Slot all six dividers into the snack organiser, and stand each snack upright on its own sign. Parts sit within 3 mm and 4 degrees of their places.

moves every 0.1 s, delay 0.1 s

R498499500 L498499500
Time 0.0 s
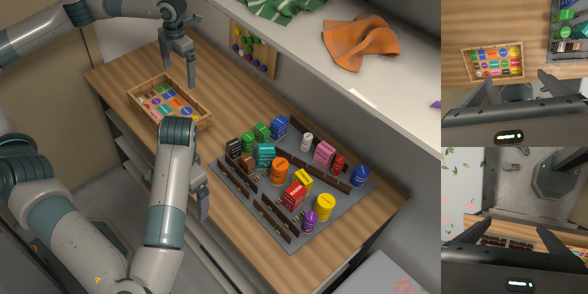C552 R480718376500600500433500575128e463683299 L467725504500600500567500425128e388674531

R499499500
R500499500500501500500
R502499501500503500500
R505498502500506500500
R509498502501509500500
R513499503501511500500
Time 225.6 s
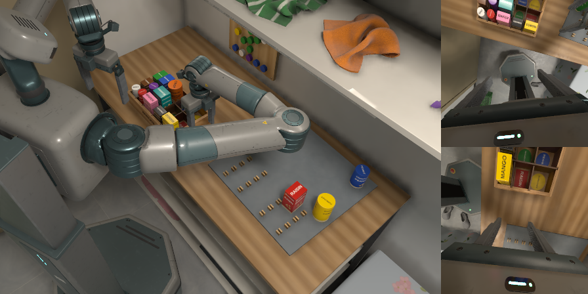C552 R489760473500600500577500564073e548696416 L414713470500600500588500453128e373649543

R555503457
R555503457500499500500e500491421
R555503457
R556503457
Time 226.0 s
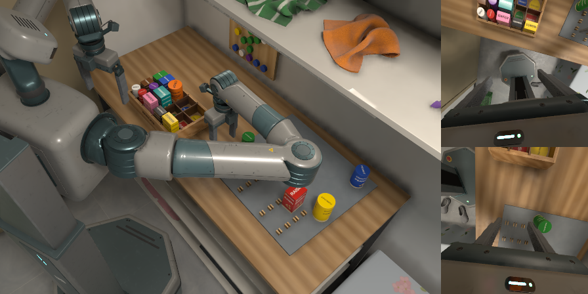C552 R508761458500600500577500564073e551694388 L414713470500600500588500453128e372649543

R556503457
R556503458
R556503458
R556503458
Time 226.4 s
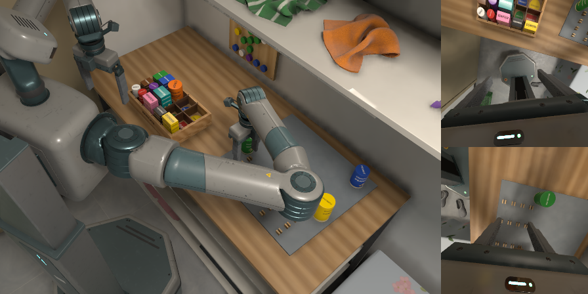C552 R527763444499600500576500565073e547691363 L414713470500600500588500453128e372649543

R556503457
R556502457
R555503457500499499500
R552502460
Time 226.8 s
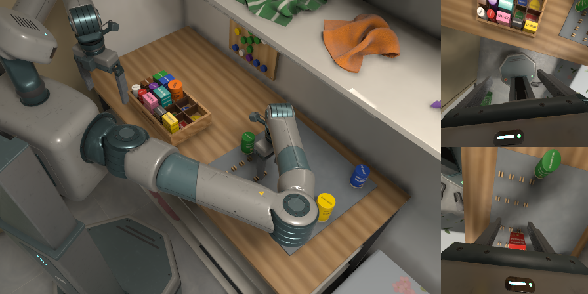C552 R546764429499600500576500565073e540688346 L414713470500600500588500453128e372649543

R547502464e489497479
R539501470e493500486
R531501476
R520500484
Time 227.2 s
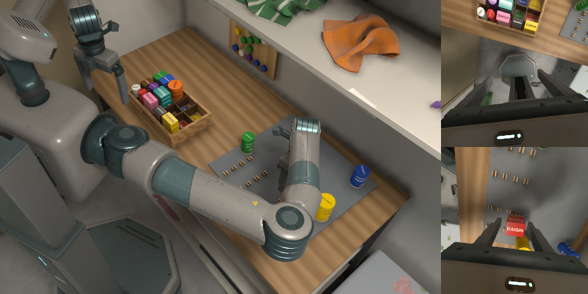C552 R560765418499600501576500565073e536686338 L414713470500600500588500453128e372649543

R510500491
hold
hold
hold
hold
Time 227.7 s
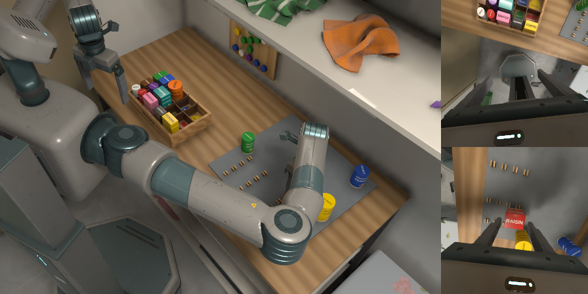C552 R566766414500600500576500565073e535686336 L414713470500600500588500453128e372649543

hold
hold
R498498500
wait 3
R499508500500499500500
R499518500
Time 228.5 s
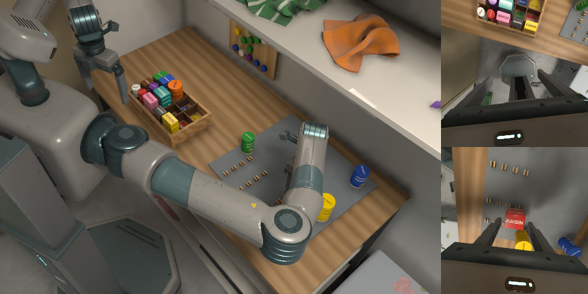C552 R565766414500600500576500565073e535686336 L414713470500600500588500453128e372649543

R499525500
R499523499
R499515499
hold
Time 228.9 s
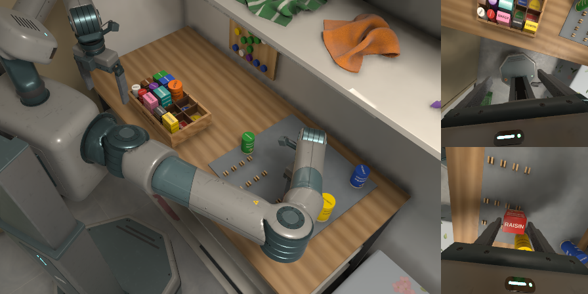C552 R566773414499600500575500566073e535686337 L414713470500600500588500453128e372649543

hold
hold
R499499500500499499483
hold
hold
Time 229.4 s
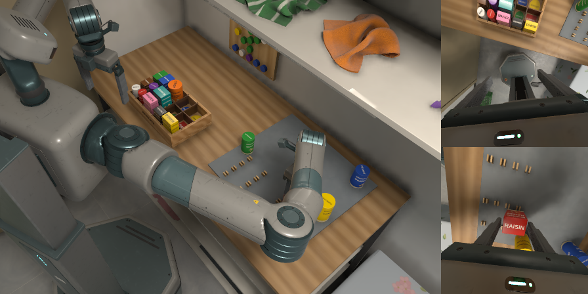C552 R566775414500600500575500566073e536686337 L414713470500600500588500453128e372649543

R499498499500500500500
hold
hold
R498496500500500500496
